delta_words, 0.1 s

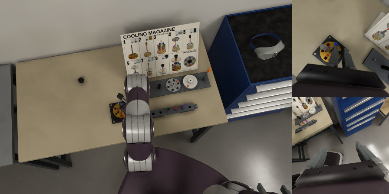R 532 1146 -3, -3 73 68, 99 10 -7, 94. L -112 1306 426, -37 82 43, 76 0 66, 18. Base. Camera 1396, 0 94 33, 100 0 0

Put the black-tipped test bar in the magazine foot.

R near 1 L right 34 up 10 near 3 cw 5 open 1 B500500500
